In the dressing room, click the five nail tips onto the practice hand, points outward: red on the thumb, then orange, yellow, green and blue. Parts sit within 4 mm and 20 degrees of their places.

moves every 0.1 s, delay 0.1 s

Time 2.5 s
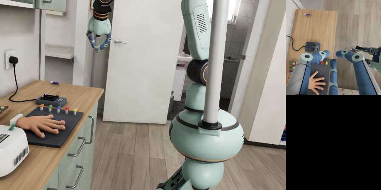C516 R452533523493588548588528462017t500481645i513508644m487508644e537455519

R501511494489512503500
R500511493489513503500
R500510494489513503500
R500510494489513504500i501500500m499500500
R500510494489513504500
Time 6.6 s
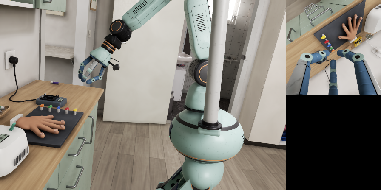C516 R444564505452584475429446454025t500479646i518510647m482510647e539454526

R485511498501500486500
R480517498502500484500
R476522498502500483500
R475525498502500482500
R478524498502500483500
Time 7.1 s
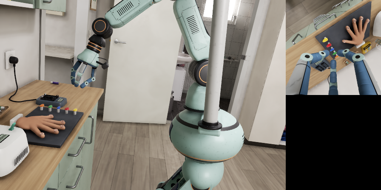C516 R436571503474594478419466453025t500479646i518510647m482510647e523462524

R481523499502499484500
R486518499501500487500
R491511499501500491500
R496505499
hold
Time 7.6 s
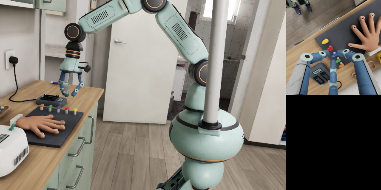C516 R428582502500598482413491451025t500479646i518510647m482510647e504477521

hold
hold
hold
R500506500
R500513500500501500500
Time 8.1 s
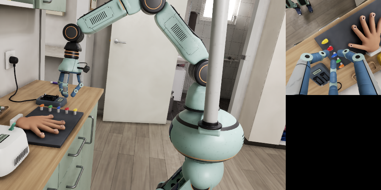C516 R428583502501598482413491451025t500479646i518510647m482510647e503478521

R500520500
R500525500500501500500
R500524500
R499521500
R500515500
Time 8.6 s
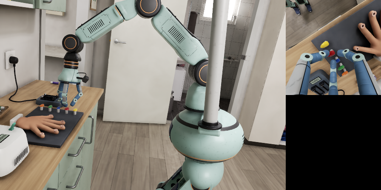C516 R428594502501598482412492452025t500479646i518510647m482510647e499482521

R500509500
R500505500
R500503500
hold
hold
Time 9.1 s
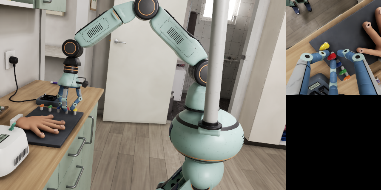C516 R428598502500598482412492452025t500479646i518510647m482510647e497484521

Rt500504501i495497500m505497500
hold
Rt500505500i495497500m505497500
Rt500506500i495497500m505497500
Rt500501499i495497499m501500499
Rt500502499i498499499m503498498
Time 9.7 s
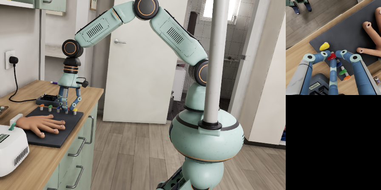C516 R428598502500598482412492452016t500483647i513507647m486508648e497484521

Rt500505497i494497497m507495496
Ri495497497
hold
R500499500
R500498500
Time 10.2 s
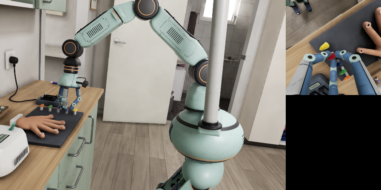C516 R428598502500598482412492452014t500484647i511506647m487508647e497484521

hold
R500499500
hold
Rt500506498i495498497m506494497
hold
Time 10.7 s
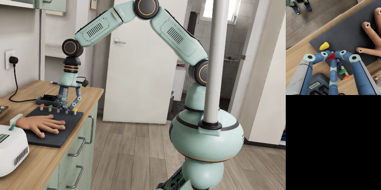C516 R428597502500598482412492452014t500484647i511506647m487508647e498484521

R500498500i494497497
R500495500500501500500m507494496
R500492500499507500500m508494496
R500490500498513500500
R497489496498518501500t500506497
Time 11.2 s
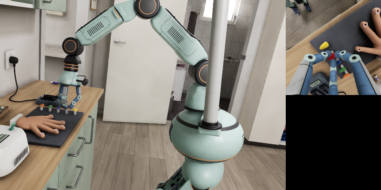C516 R428595502500598481411491456013t500484647i511506646m486508647e499483521

R493489490498521501500
R488492481498522501500t500507497
R483496474498523501500m508493496
R481500472498523501500
R483503475498521501500
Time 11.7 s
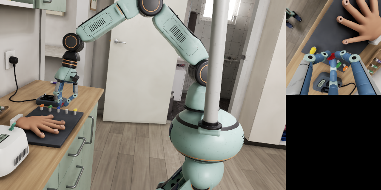C516 R423591494491597480401489493013t500484647i511506646m487508647e500481518

R488503482498518501500
R493502489498515501500
R497501496499508501500
hold
hold
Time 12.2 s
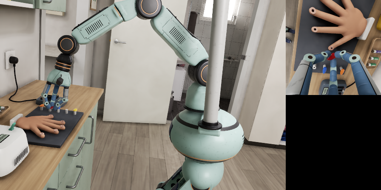C516 R417592486484597481403488523013t500484647i511506646m487508647e499483514

hold
hold
R501502496t500508496i493496496m509491494
R502504492m510491494
R502507491501500500500
R501508493
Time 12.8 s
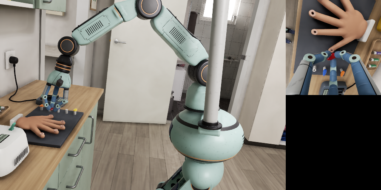C516 R418594483483597481403488523013t500484647i510506646m487508647e499484512

R501508496
R500505499i497498499m509491494
R500504500
R500503500
R501503500
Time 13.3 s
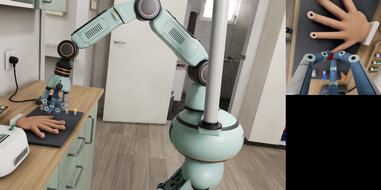C516 R418596482483597482403488523011t500484647i508505645m487508647e498485511

R500503500
R500503500i498499499m509490494
hold
hold
Ri499500500
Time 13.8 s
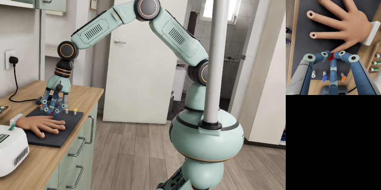C516 R418597482483597482403488523011t500485646i508505645m487508647e497485511

R501502500500500500500
Rt499512495i495497498m513487491
Rt499517491i487492492m519482485
R500503500t499519490i484491490m522481483
R500504501t499519489i485491490m522480482
R501504501t499519489
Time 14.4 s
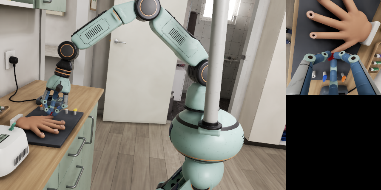C516 R418597482483597482403487523009t500485646i508504645m488508647e497485511

R501505501t499518490i486492491m521481483
hold
R501506501
hold
hold
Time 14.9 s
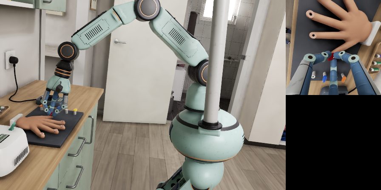C516 R418597482482597481404487523009t500486646i508505645m488508647e497486511

R501507501
R501508501t499518490i487493492m520480483
hold
R500508500
hold
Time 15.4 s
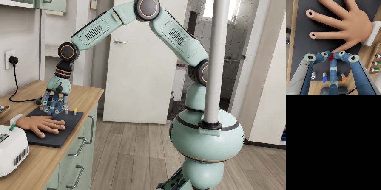C516 R418598482482597481404487523009t500485646i508505645m488508647e497486511

R501509501
Rt499519490i488493494m520479483
Rt500518490i482489487m523486484
hold
hold
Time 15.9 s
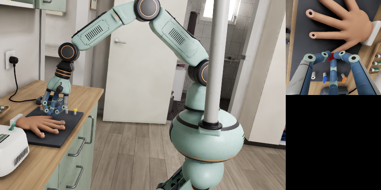C516 R418598482482597481404487523009t500485646i508505644m488508646e497486511

R500509500
hold
R500510500
hold
R501507501
R501505501
R500503500
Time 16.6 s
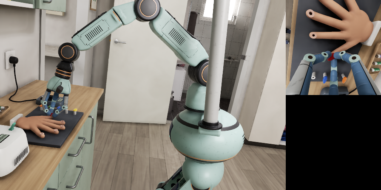C516 R418598482482597481404487523009t500486646i508505644m489509646e497486511

R500502500t500513493i486492491m517488489
Rt500505498i495497497m506496497
Rt500499500i501501500m499500500
Rt500497500i503502500m497502500
Rt500496500i504502501m497502500
Ri504502501
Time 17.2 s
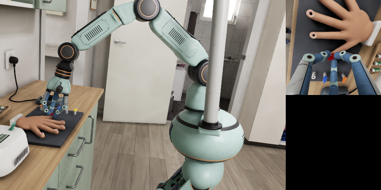C516 R418598482483597482403487523014t500483646i509505643m486510647e497486511

hold
Ri503502501
R500500500
R500495500501499499500t500501500
R500490500503497498500t500504500i500500502m504495499
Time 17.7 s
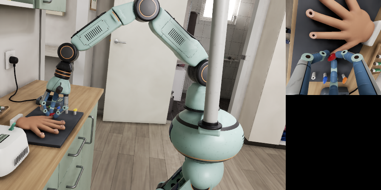C516 R418598482483597482403488523020t500481646i513508644m485511647e497486511

R499488499505494496500m504495500
R499488499507489494500t500504500i499499502
R500493500508473498500t500504500i497498500m504497500
R500498500507455503500t500504500i496498500m505497500
R500500500506447505500t500504500i495498500m505497500
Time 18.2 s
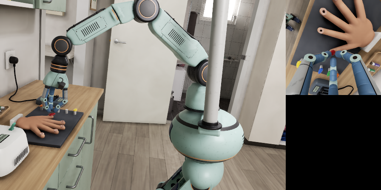C516 R419593483491599489401490489011t500486646i512507647m489506647e497487509

R500500500505449505500t500504500i496498500m505497500
R500501500506464500500t500504500i496497500m505497499
R499502500508481495500t500504500i496497500
R499504499508491494500t500505500i495497500m503499499
R500505499506494495500t500502500i498499499
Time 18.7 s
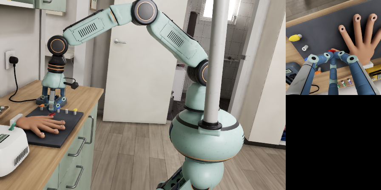C516 R418594483497600496429495430000t500491647i508504647m494503647e495490508

R500506499503497497500t500504498i494497497m507496497
R500508500t500505497i493496496
R500509500
R500511500t500511494i486492491m514492491
R501514500t500517490i478488484m522487484
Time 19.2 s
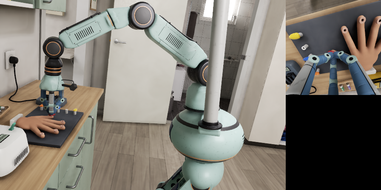C516 R418596482500600500431500427000t500492647i507503647m495503647e493494505

R501515500t500519488i475487481m524486481
R501515500t500519489
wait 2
R502508500t500515492i480490487m520489486
R502501500t500513493i483491489m517491489
R501494500498503499500t500510495i485492491m515491491
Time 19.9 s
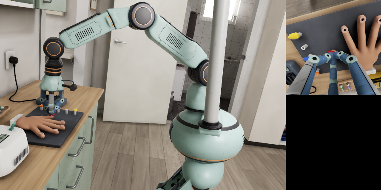C516 R418596483500600500431500427000t500493646i506503646m495503647e493494505

R500486501496506499500t500510495i486493492m514492492
R496481507495508499500t500504496i492496494m508495494
R490482514495509500500t500494499i503503498m496502498
R480484525495510500500t500488500i510507499m488507499
R472486534494510499500t500488501i511507500m488507500
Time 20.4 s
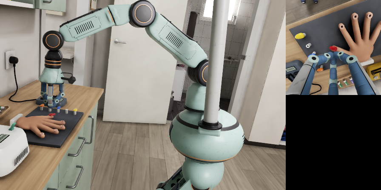C516 R416589485501600494424497435000t500491646i507503646m494503646e493492509

R470489537494510499500
R475491533495509500500
R482494524495508500500i502501501
R489496514496506500500
R494498507498504500500
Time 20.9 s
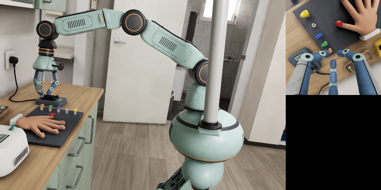C516 R402583501501599483414492450025t500479647i518510646m483510646e486502519

hold
hold
hold
hold
R500507500
R500514500
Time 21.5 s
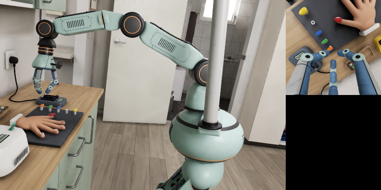C516 R401582503500598482412491453025t500479647i518510647m482510646e486504520

R500521500
R500524500500501500500
R500525500
R500522500
R500515500
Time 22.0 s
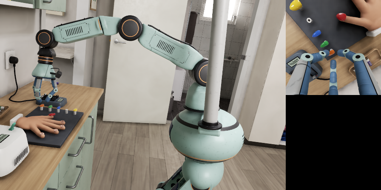C516 R401593503500598482412492454025t500479647i518510647m482510646e484508520

R500510500
R500505500
R500503500
hold
hold
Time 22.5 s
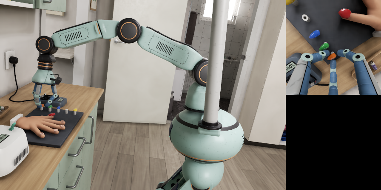C516 R401598503500598482412492454025t500479647i518510647m482510646e483510520

Rt500505500i495497500m504498500
hold
Rt500506500i495497500m504498500
Rt500506500i495497500m504498500
Rt500506500i495497500m504498500
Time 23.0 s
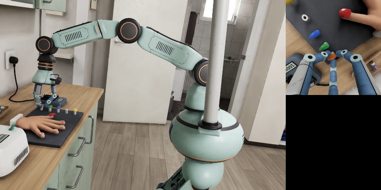C516 R401598503500598482412492454016t500484647i514508647m486508647e483510520

Rt500502499i498499499m502499499
Rt500505497i494497496m506496497
Rt500506496i492495495m508495495
Rm507495496
R500499500i493496496
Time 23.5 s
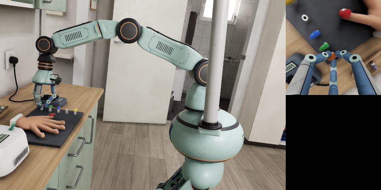C516 R401598503500598482412492454012t500486647i512506647m487508646e483510520

R500497500
hold
hold
hold
R500498500
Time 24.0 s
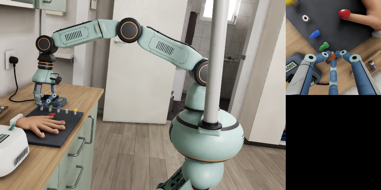C516 R401598503500598482412492454012t500486647i512506646m487508646e483509520

R500495500500502500500
R500492500500508501500
R501490499500515501500
R506489495499521501500
R512490490499526501500
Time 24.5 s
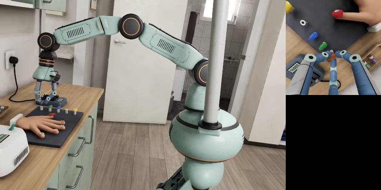C516 R401594502496598482406491468012t500486647i512506646m487508646e485505520

R521491482499527501500
R529493475498527501500
R534495470498527501500
R535498469499527501500
R535502468499527501500
